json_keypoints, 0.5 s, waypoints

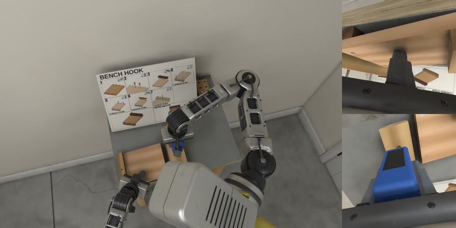R 337 -194 188, 0 0 -100, 66 75 0, 42. L 405 -40 46, 20 -70 -69, 96 27 1, 0. Base. Camera 120 143 1253, 26 -36 -90, -81 -58 0
{"right": {"points": [336.8, -193.8, 307.9, 316.3, -217.3, 188.0, 357.2, -171.0, 187.8]}, "left": {"points": [381.4, 44.4, 127.9, 414.7, -36.9, 45.7, 395.4, -42.2, 45.6]}, "base": [0.0, 0.0, 0.000]}

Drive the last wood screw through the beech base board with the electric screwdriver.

{"right": {"points": [334.9, -209.6, 387.2, 317.5, -229.1, 267.3, 351.6, -190.4, 267.1]}, "left": {"points": [381.3, 43.3, 123.2, 414.1, -37.0, 39.6, 394.6, -42.4, 39.6]}, "base": [-0.8, 0.0, 0.000]}
